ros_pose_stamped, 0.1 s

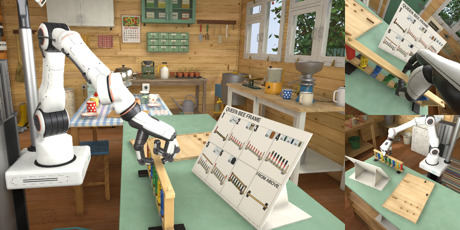R 475 -384 118, 2 -1 -100, 100 6 2, 9, tips 25 44 154, 25 85 156, 9 64 89, -15 61 79, -31 59 72. Base. Camera 386 -1229 486, 15 96 -23, 99 -15 1
pose: {position: {x: 0.4746, y: -0.3841, z: 0.1181}, orientation: {x: 0.685, y: 0.729, z: 0.004, w: 0.010}}
gripper: {position: 0.0093}
thumb: {thumb_x: 0.0250, thumb_y: 0.0440, thumb_z: 0.1544}
index: {index_x: 0.0252, index_y: 0.0849, index_z: 0.1562}
middle: {middle_x: 0.0093, middle_y: 0.0642, middle_z: 0.0886}
ring: {ring_x: -0.0147, ring_y: 0.0613, ring_z: 0.0793}
little: {little_x: -0.0313, little_y: 0.0591, little_z: 0.0723}
base: {forward: 0.0000, left: 0.0000, turn_left: 0.000}

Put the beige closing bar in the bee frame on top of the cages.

pose: {position: {x: 0.4747, y: -0.3843, z: 0.1179}, orientation: {x: 0.686, y: 0.727, z: 0.004, w: 0.010}}
gripper: {position: 0.0000}
thumb: {thumb_x: 0.0245, thumb_y: 0.0454, thumb_z: 0.1539}
index: {index_x: 0.0258, index_y: 0.0824, index_z: 0.1557}
middle: {middle_x: 0.0093, middle_y: 0.0642, middle_z: 0.0885}
ring: {ring_x: -0.0150, ring_y: 0.0618, ring_z: 0.0789}
little: {little_x: -0.0302, little_y: 0.0590, little_z: 0.0729}
base: {forward: 0.0001, left: 0.0002, turn_left: 0.000}
